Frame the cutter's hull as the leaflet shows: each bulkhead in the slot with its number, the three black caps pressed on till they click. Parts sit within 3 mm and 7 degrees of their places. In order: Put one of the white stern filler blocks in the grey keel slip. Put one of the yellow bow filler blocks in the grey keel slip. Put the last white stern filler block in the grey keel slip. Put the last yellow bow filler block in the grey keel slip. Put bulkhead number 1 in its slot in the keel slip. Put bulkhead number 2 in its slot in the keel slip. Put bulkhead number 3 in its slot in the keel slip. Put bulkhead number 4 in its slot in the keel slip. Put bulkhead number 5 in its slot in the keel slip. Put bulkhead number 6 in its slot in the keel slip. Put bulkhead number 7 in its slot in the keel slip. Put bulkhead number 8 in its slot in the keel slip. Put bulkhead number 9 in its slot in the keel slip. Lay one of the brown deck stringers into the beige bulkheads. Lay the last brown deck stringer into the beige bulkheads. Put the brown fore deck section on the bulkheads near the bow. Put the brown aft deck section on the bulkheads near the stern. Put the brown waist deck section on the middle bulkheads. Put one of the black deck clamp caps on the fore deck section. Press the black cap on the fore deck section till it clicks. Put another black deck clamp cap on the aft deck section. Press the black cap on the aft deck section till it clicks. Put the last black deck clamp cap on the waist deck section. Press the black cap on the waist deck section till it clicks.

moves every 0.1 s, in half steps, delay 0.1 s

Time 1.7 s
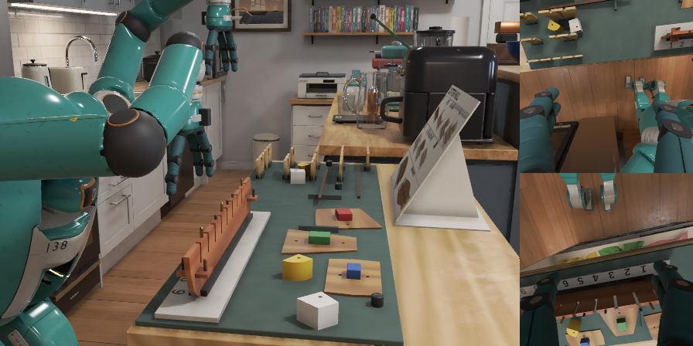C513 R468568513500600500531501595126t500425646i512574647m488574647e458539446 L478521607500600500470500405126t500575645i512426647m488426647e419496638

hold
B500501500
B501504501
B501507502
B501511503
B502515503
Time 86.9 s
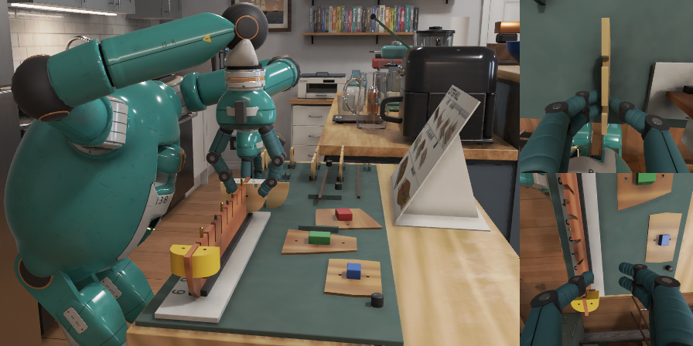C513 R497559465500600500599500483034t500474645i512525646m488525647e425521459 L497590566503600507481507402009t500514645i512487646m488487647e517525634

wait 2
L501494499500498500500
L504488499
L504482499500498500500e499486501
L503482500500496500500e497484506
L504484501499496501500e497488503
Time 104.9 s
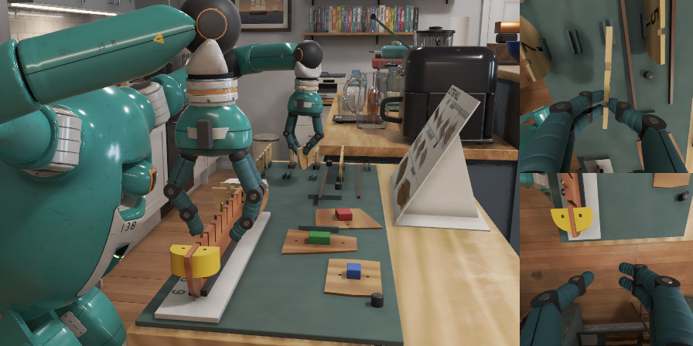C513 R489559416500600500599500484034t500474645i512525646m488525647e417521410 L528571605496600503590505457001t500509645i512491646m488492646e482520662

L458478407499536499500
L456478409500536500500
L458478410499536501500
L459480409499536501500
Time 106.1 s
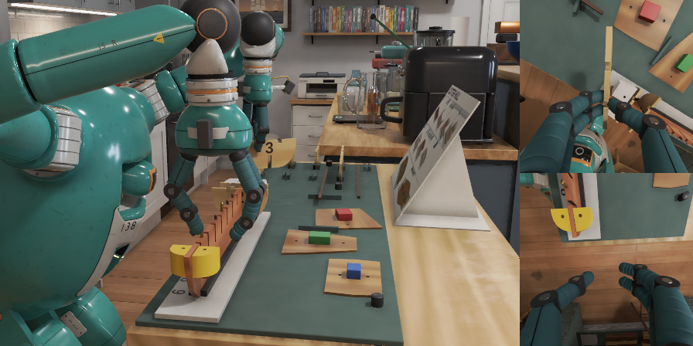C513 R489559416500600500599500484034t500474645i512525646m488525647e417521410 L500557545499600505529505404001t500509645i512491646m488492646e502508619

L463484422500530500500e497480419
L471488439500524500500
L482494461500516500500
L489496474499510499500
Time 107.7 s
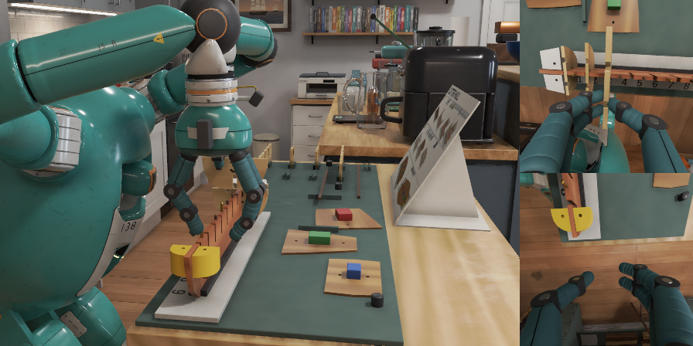C513 R489559416500600500599500484034t500474645i512525646m488525647e417521410 L484559512502600506484506401001t500509645i512491646m488492646e501507581

hold
hold
L500504500501502499500
L499508499503502497500
L497508500
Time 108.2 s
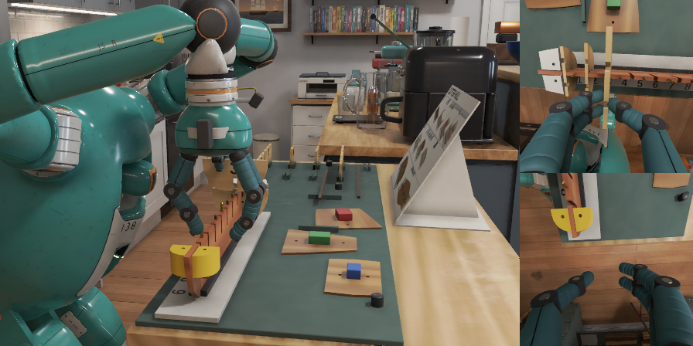C513 R489559416500600500599500484034t500474645i512525646m488525647e417521410 L484560512503600507483507402001t500509645i512491646m488492646e501508581

L499508501
L500508500
L500510500
L500516500501502501500
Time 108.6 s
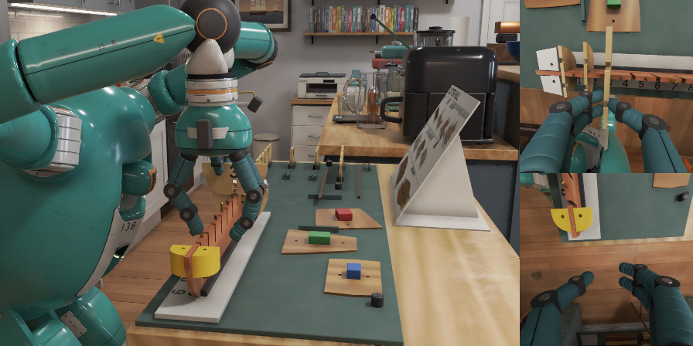C513 R489559416500600500599500484034t500474645i512525646m488525647e417521410 L484562512503600507483508402001t500509645i512491646m488492646e501508580

L500522500
L501524499500500500500
L500522500
L500514500
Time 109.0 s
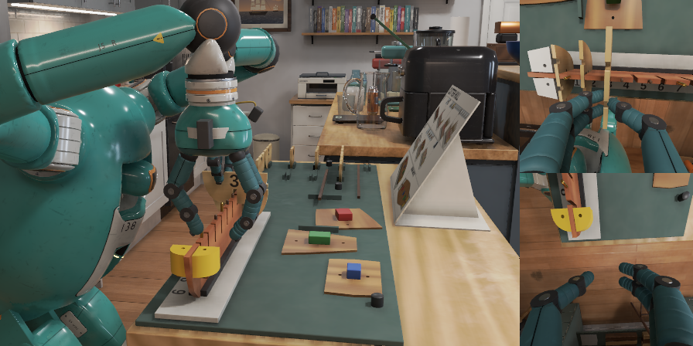C513 R489559416500600500599500484034t500474645i512525646m488525647e417521410 L484567512503600508483508402001t500509645i512491646m488492646e502510580

hold
L500500500
hold
L500500500
L500504500
L500510500
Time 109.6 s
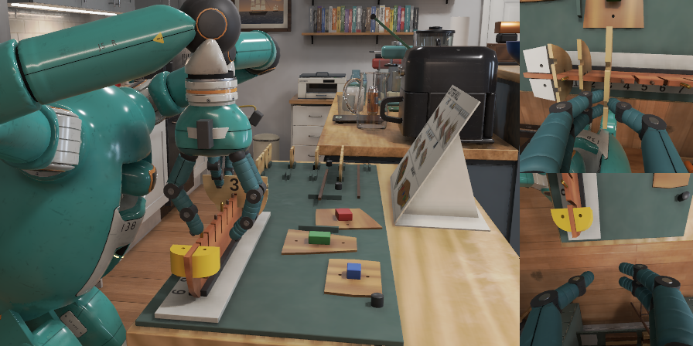C513 R489559416500600500599500484034t500474645i512525646m488525647e417521410 L484568512503600508483508402001t500509645i512491646m488492646e502511580

L500512500
L500514500
L500518500
L501524501
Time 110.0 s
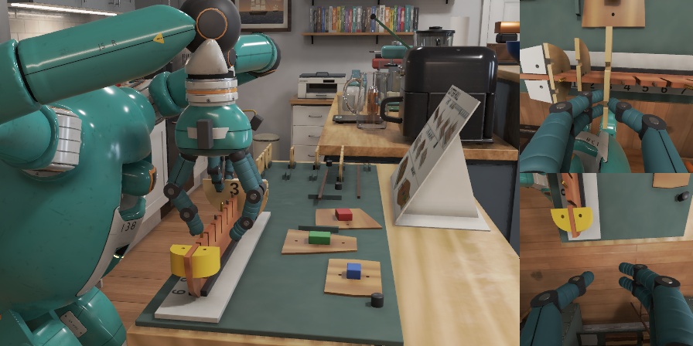C513 R489559416500600500599500484034t500474645i512525646m488525647e417521410 L484570512503600508483508402001t500509645i512491646m488492646e503513580

L503524500
L501522499
L500518500
L500512500
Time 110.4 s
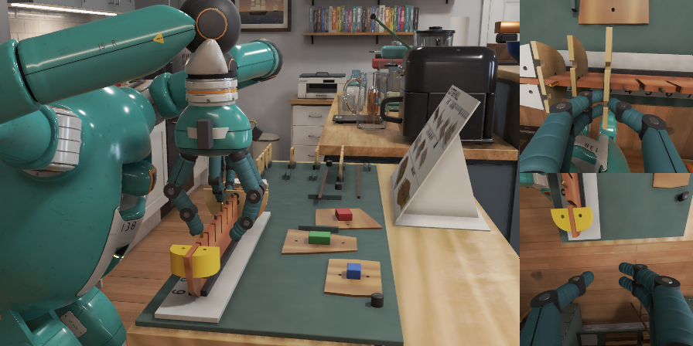C513 R489559416500600500599500484034t500474645i512525646m488525647e417521410 L484575512503600508483508402001t500509645i512491646m488492646e504515579

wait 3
Lt500493497i500506497m500507497
Lt500499500i500501500m500501500
Lt500501500i500498500m500498500
Lt500503500i500497500m500497500
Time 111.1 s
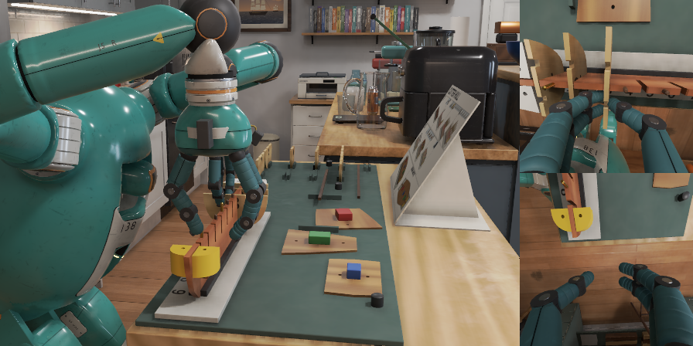C513 R489559416500600500599500484034t500474645i512525646m488525647e417521410 L484577512503600508483508402002t500510645i512491647m488491647e504516579

Lt500504500i500496500m500496500
Lt500506500i500494500m500494500
hold
Lm500496500
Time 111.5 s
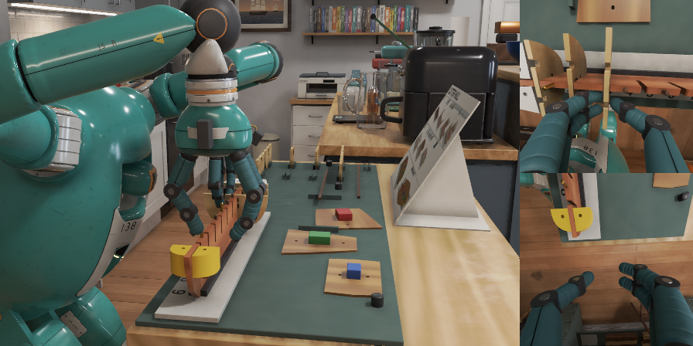C513 R489559416500600500599500484034t500474645i512525646m488525647e417521410 L484577512503600508483508402012t500515645i512486647m488486647e504516579

Lt500502500
hold
L500492500
L500478500
L501456513501496501500e493472513
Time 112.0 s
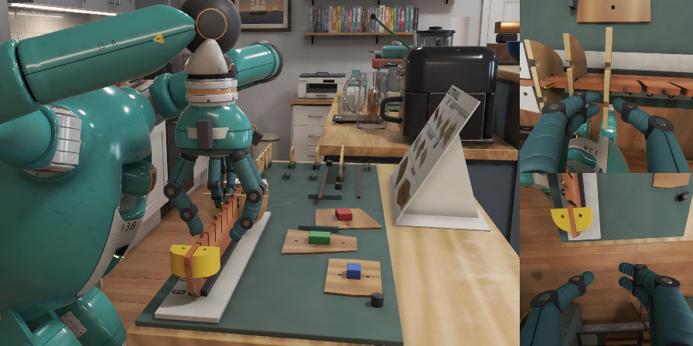C513 R489559416500600500599500484034t500474645i512525646m488525647e417521410 L484576512503600508483508402017t500518645i512483647m488483647e504516579

L504438533500490500500e494460537
L507442557499484499500
L510466582500476500500
L514488598500470500500
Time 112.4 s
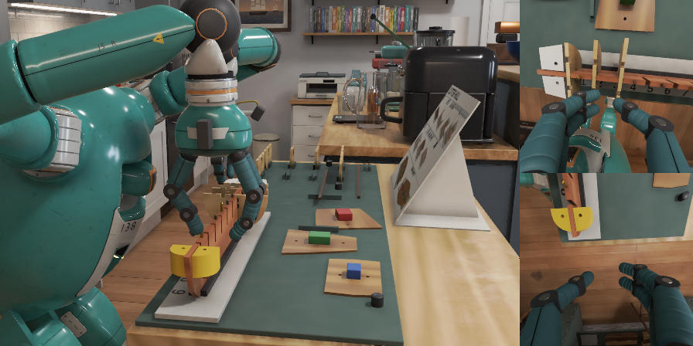C513 R489559416500600500599500484034t500474645i512525646m488525647e417521410 L485565518502600507490507401017t500518645i512483647m488483647e503509587

L515502602500470500500
L514506604500470500500t500501500i500499500m500499500
L514508604500470500500e488502612
L514508604500470500500e480504611
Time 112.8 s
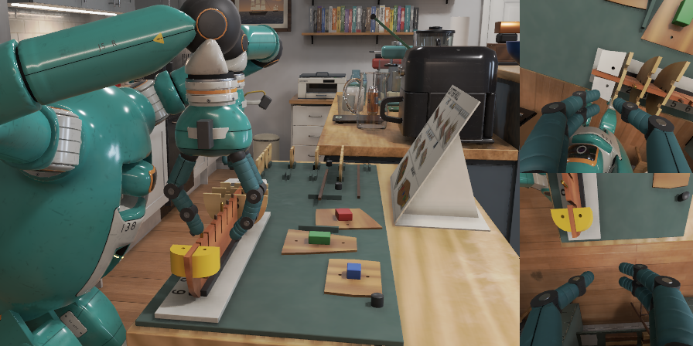C513 R489559416500600500599500484034t500474645i512525646m488525647e417521410 L488564540501600506512506401018t500518645i512483647m488483647e504509610

L515508602500470500500e471506611
L515508602500468500500
L514508601500470500500
L512508602501470501500
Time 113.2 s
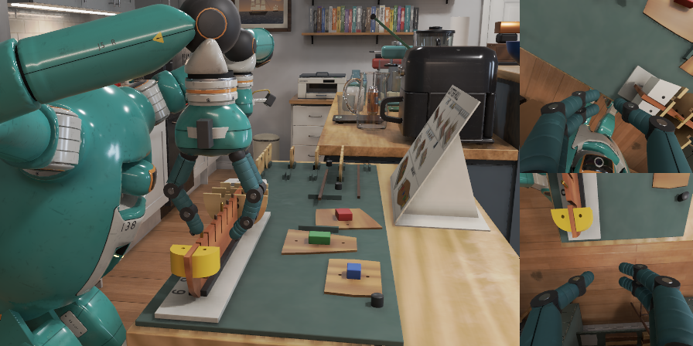C513 R489559416500600500599500484034t500474645i512525646m488525647e417520410 L492566563500600505535505406019t500519645i512483647m488483647e498510635

L514508604501470501500
L514508604500470500500t500501500i500499500m500499500
L514508601500470500500
L514508601500470500500
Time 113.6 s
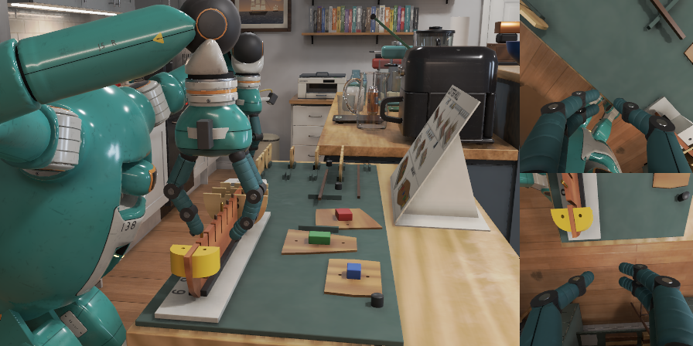C513 R489559416500600500599500484034t500474645i512525646m488525647e417521410 L495568586498600504555505417019t500519645i512482647m488482647e484515657

L515506602500470500500
L515506602503470500500i500499500m500499500
L514508601503470500500
L515508599500470500500
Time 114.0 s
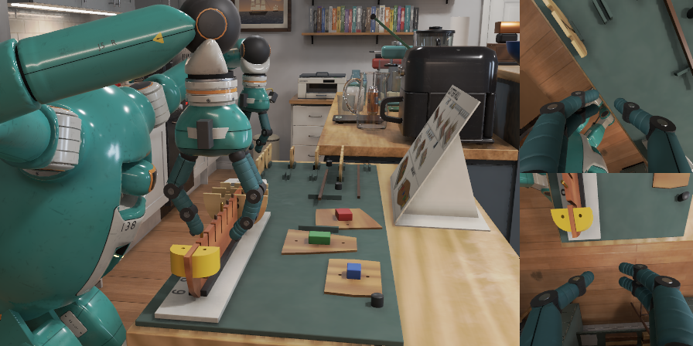C513 R489559416500600500599500484034t500474645i512525646m488525647e417521410 L498569608497600504573505432021t500520645i512482647m488482647e465519672

L515506602500470500500
L515506602501470501500t500501501e435512521
L515508602501470501500
L515508602500470500500t500501500
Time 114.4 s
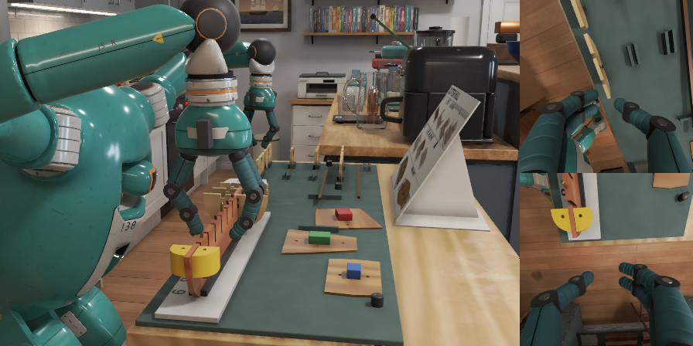C513 R489559416500600500599500484034t500474645i512525646m488525647e417521410 L502571631495600503587505450022t500520645i512481647m488481647e449521679

L515508602503468500500
L514508601503470500500i500499500m500499500
L514508598503472500500e476506504
L511512578500476500500
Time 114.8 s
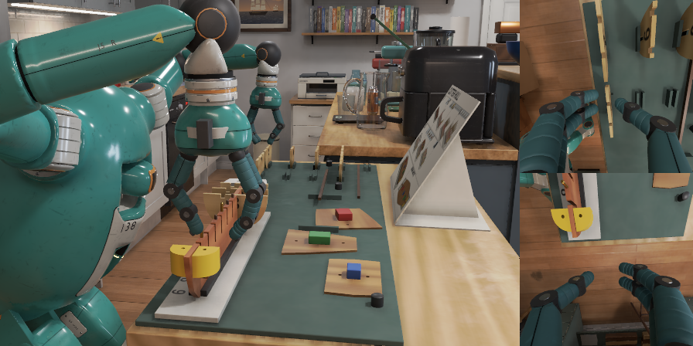C513 R489559416500600500599500484034t500474645i512525646m488525647e417521410 L505573653494600502596506472023t500521645i512481647m488481647e439522681

L508518548500486500500
L504516524503494500500
L503508509
L501502501
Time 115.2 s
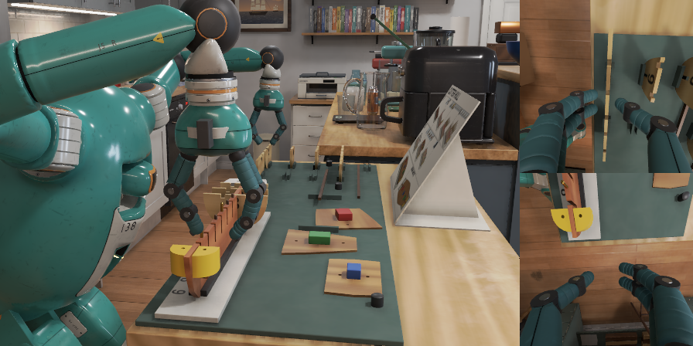C513 R489559416500600500599500484034t500474645i512525646m488525647e417521410 L507576665493600501598507483024t500521645i512480647m488480647e437523681

hold
hold
L500508500
L501518499500498500500t500497500i500504500m500504500
L501526499t500496499i500504499m500504499
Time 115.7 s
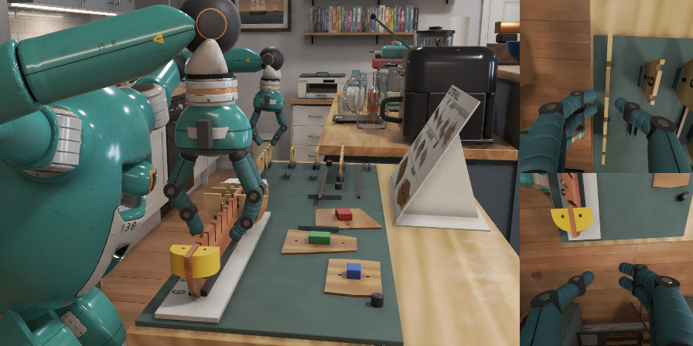C513 R489559416500600500599500484034t500474645i512525646m488525647e417521410 L507577666494600502598506483024t500521645i512480647m488480647e437523681

L500530497t500497500i500504500m500504500
L499526499t500498499i500503499m500503499
L500520500t500493498i500506498m500506498
Lt500499500i500502500m500502500
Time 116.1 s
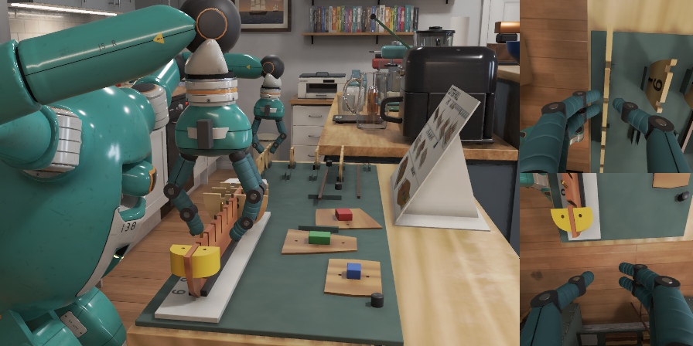C513 R489559416500600500599500484034t500474645i512525646m488525647e417521410 L507583665493600502599507484016t500517645i512484646m488484647e437522681

Lt500493498i500505498m500505498
L500500500t500501501i500499501m500499501
Lt500496499i500503499m500503499
Lt500499502i500502502m500502502
Lm500503501
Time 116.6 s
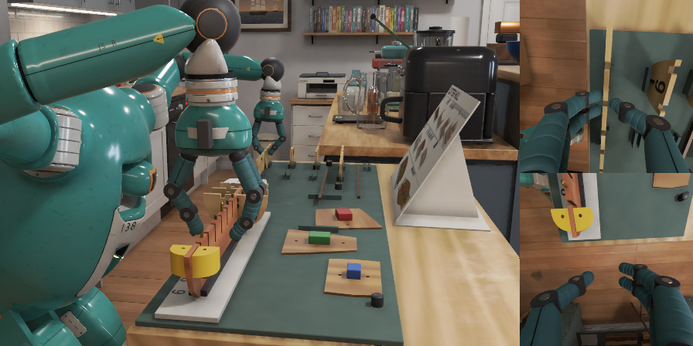C513 R489559416500600500599500484034t500474645i512525646m488525647e417521410 L507584665494600502599507484008t500513644i512487646m488487646e437522681

Lt500498502i500503501m500503501
Lt500496501i500505500m500505500
Lt500499500i500506500m500505500
Lt500496498i500503499m500503499
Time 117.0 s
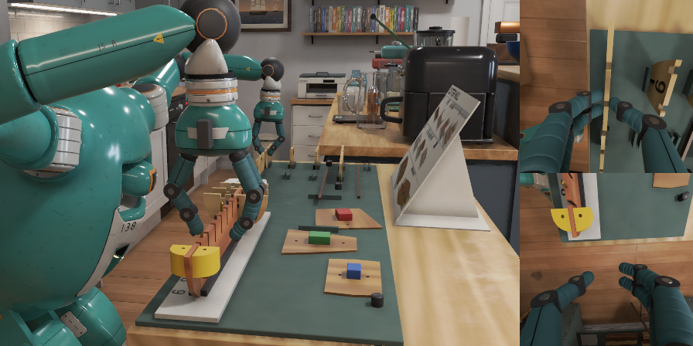C513 R489559416500600500599500484034t500474645i512525646m488525647e417521410 L507584665494600502599507484004t500511646i512490647m488490647e437522681

Lt500490494i500507496m500507496
Lt500483491i500511494m500511494
Lt500482491i500512494m500512494
L500490500
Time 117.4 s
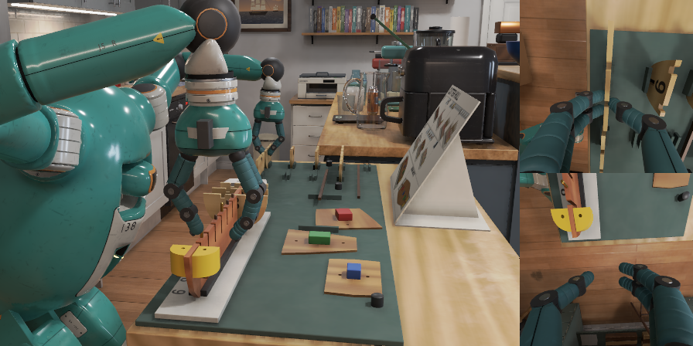C513 R489559416500600500599500484034t500474645i512525646m488525647e417521410 L507584665494600502599507484001t500510645i512492647m488492646e437522681

L500474500t500484492i500513494
L499456499
L497440494500502500500
L497442491500504500500
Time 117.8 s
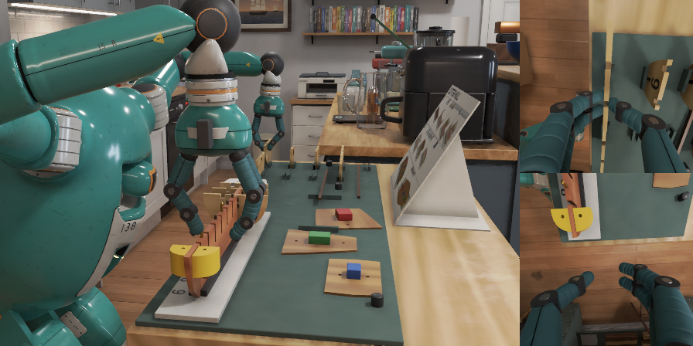C513 R489559416500600500599500484034t500474645i512525646m488525647e417521410 L507579665494600502599506484000t500509645i512492647m488492646e437522681

L499460490500504500500
L499474487500504500500
L497480483500504500500
L498482480500506500500e510506502
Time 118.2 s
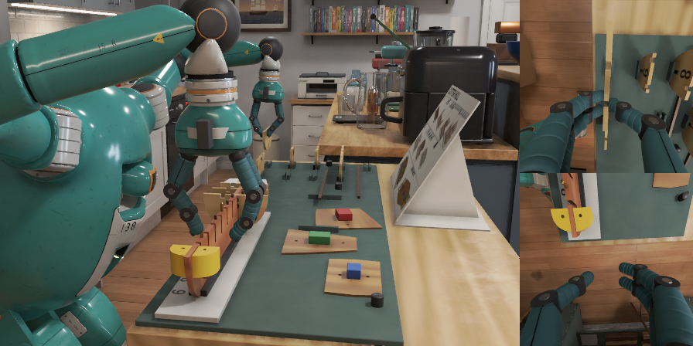C513 R489559416500600500599500484034t500474645i512525646m488525647e417521410 L506569663494600502598506482000t500509645i512492647m488492646e438522681

L498486477499506501500
L496490476500506500500
L496492476500506500500
L496492470500508500500
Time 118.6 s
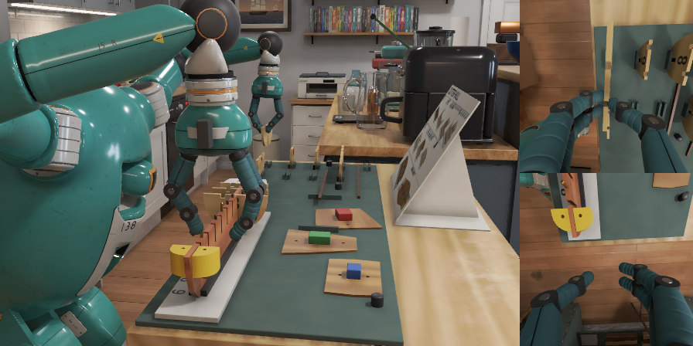C513 R489559416500600500599500484034t500474645i512525646m488525647e417521410 L506566658494600502597506477000t500509645i512492647m488492646e439522681

L495494460500512500500
L493494440499516499500
L489492416497522500500
L486490399499528501500
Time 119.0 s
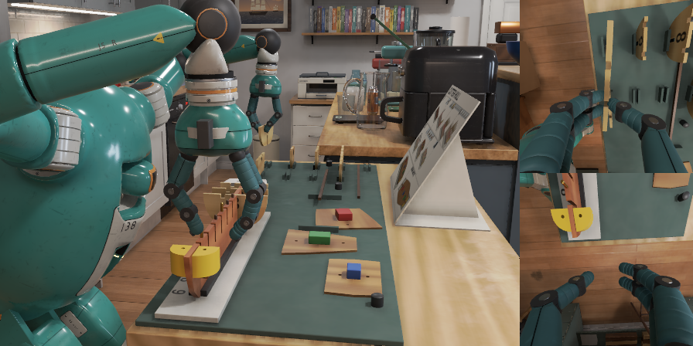C513 R489559416500600500599500484034t500474645i512525646m488525647e417521410 L504564649495600502595505469000t500509645i512492647m488492646e442522680

L485490395500530500500
L485492395499528499500
L484492394499528499500
L485490395499530501500
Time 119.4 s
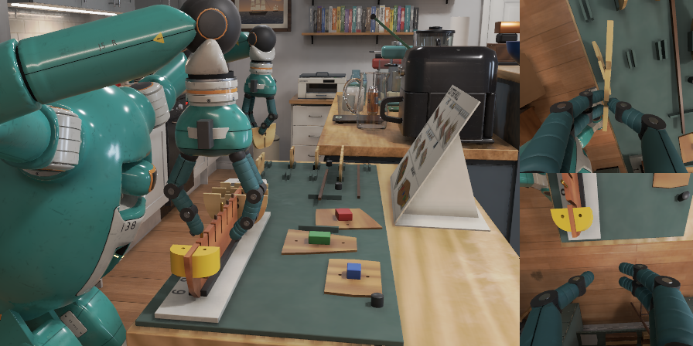C513 R489559416500600500599500484034t500474645i512525646m488525647e417521410 L501562626496600503586505449000t500509645i512492647m488492646e453520677

L486490394499530501500
L486490394499528499500e582476449
L485490395499528499500e579472441
L485490395499528501500e580474431
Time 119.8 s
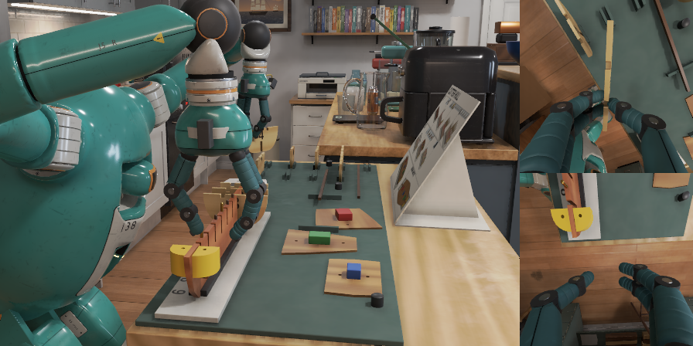C513 R489559416500600500599500484034t500474645i512525646m488525647e417521410 L498560603497600504573505431000t500509645i512492647m488492646e471516668

L486492394499530501500e581476419
L486490394499530499500
L485488395499528499500
L485490395499528501500
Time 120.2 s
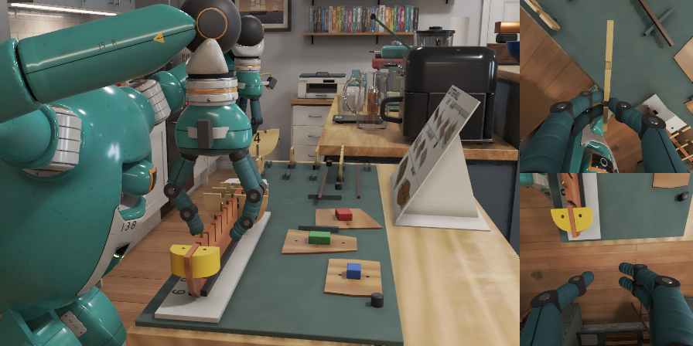C513 R489559416500600500599500484034t500474645i512525646m488525647e417520410 L494558579498600504556505417000t500509645i512492647m488492646e488511651

L486490394499530501500e549480395
L486490394500530500500e537476392
L486490394500528500500
L486490394499528499500
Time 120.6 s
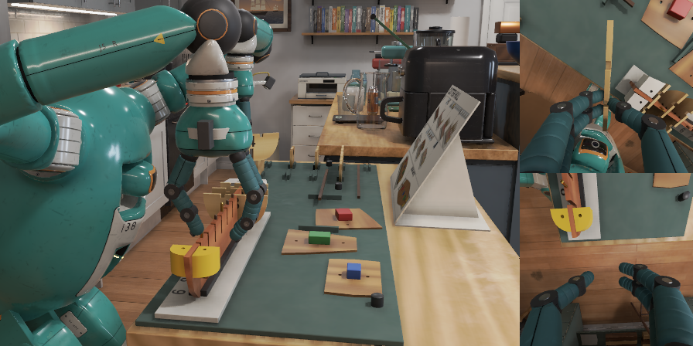C513 R489559416500600500599500484034t500474645i512525646m488525647e417521410 L491556556499600505536505407000t500509645i512492647m488492646e499506627

L485490395499530499500
L486492405500526500500
L489496425500520500500
L491498445497516500500
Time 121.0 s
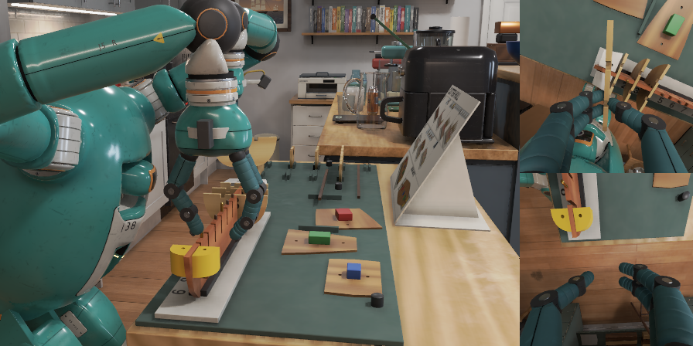C513 R489559416500600500599500484034t500474645i512525646m488525647e417521410 L487554533500600506516506401000t500509645i512492647m488492646e503505603

L495498460497512500500
L495500455500512500500
L491504431500518500500
L487510409500524500500e480500413
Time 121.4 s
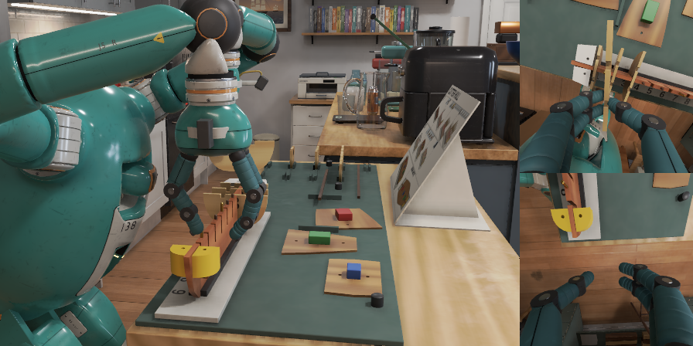C513 R489559416500600500599500484034t500474645i512525646m488525647e417521410 L486553522501600506505506400000t500509645i512492647m488492646e502505592

L486514402500526500500e473504406
L489518419499522499500
L494526453499514499500t500485493i500514493m500512494
L498522480
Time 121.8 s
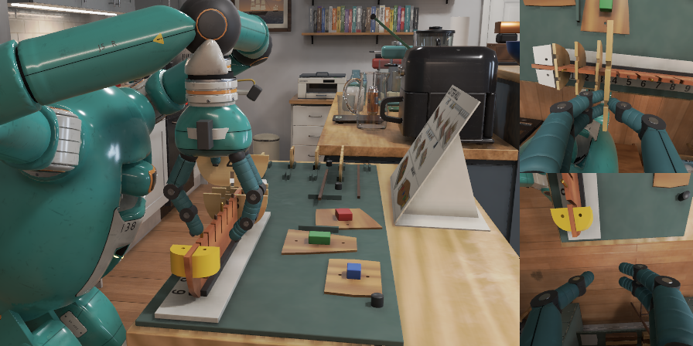C513 R489559416500600500599500484034t500474645i512525646m488525647e417521410 L483557503502600507487507401000t500509645i512492647m488492646e497506573

L499512493500502500500
hold
hold
hold
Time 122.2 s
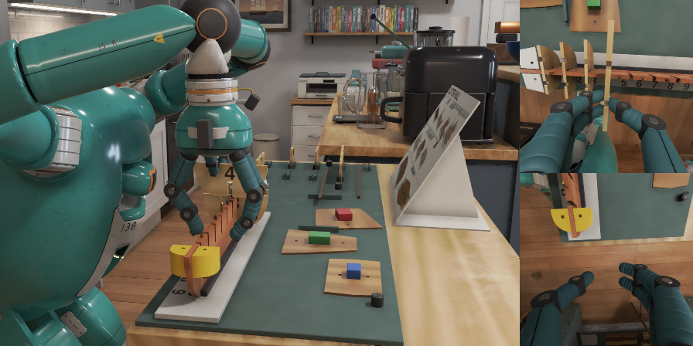C513 R489559416500600500599500484034t500474645i512525646m488525647e417521410 L483560500502600507484507402000t500509645i512492646m488492646e497508570

L499504504497500497500
L497508506499500496500
L499508504
L500508500
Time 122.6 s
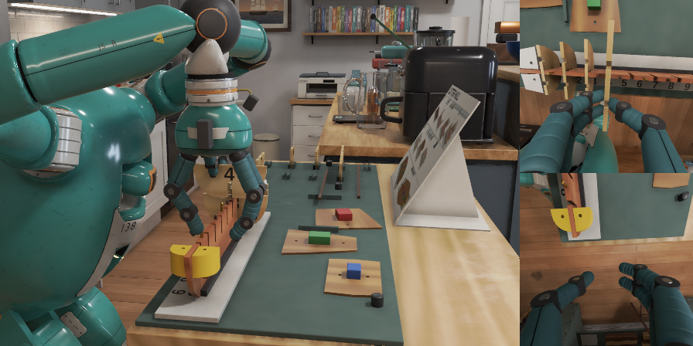C513 R489559416500600500599500484034t500474645i512525646m488525647e417521410 L482560501504600506484506401000t500509645i512492646m488492646e497508571

L501508499
L500510500
L500516500
L500522500
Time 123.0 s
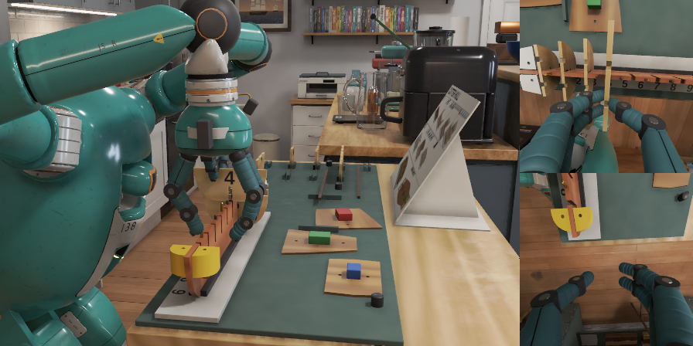C513 R489559416500600500599500484034t500474645i512525646m488525647e417521410 L482562501504600506484506401000t500509645i512492646m488492646e497509571

L500524500
L500524500
hold
L500504500
